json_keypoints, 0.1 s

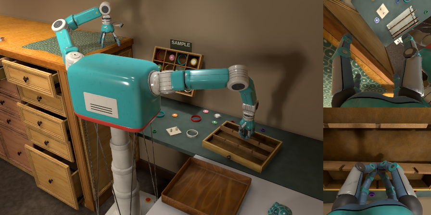R 320 -629 49, 3 -1 -100, 86 51 2, 5, tips 0 -9 122, 10 0 122, 0 10 122, -9 0 123. L 385 289 461, 0 0 -100, 0 -100 0, 126, tips 0 73 123, 73 0 123, 0 -73 123, -73 0 123. Base. Camera -1083 -797 1021, 78 38 -50, 43 -90 -2
{"right": {"points": [316.3, -627.8, 168.6, 309.2, -635.0, 48.4, 330.9, -622.2, 49.0], "thumb": [0.0, -8.8, 122.2], "index": [9.6, 0.0, 121.8], "middle": [0.0, 9.8, 122.1], "ring": [-9.5, 0.0, 122.9]}, "left": {"points": [385.3, 289.3, 581.2, 385.2, 216.2, 461.3, 385.1, 362.3, 461.1], "thumb": [0.0, 72.7, 123.1], "index": [72.8, 0.0, 123.1], "middle": [0.0, -72.8, 123.1], "ring": [-72.8, 0.0, 123.1]}, "base": [0.0, 0.0, 0.000]}

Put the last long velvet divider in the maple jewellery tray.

{"right": {"points": [315.5, -626.7, 160.9, 309.9, -633.0, 40.8, 327.1, -622.9, 41.1], "thumb": [-1.0, 12.2, 107.2], "index": [-20.4, -1.0, 96.8], "middle": [-2.0, -20.2, 98.1], "ring": [22.6, -1.0, 95.9]}, "left": {"points": [385.7, 289.3, 581.1, 385.7, 216.1, 461.1, 385.5, 362.2, 461.0]}}
